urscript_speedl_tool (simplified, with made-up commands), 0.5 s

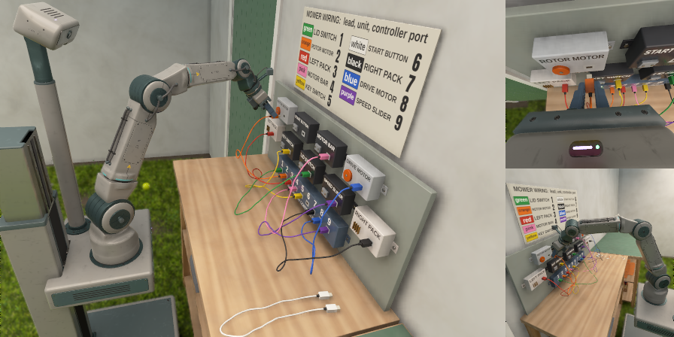R 111 429 1244, 64 75 19, 30 -1 -95, 17. Base. Camera 1562, 4 48 88, 100 -7 0

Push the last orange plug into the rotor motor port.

speedl(in_tool([0.019, 0.002, 0.016, 0.00, 0.00, 0.00]), a=5)
rq_move(255)
set_base([0.000, 0.000, 0.000])
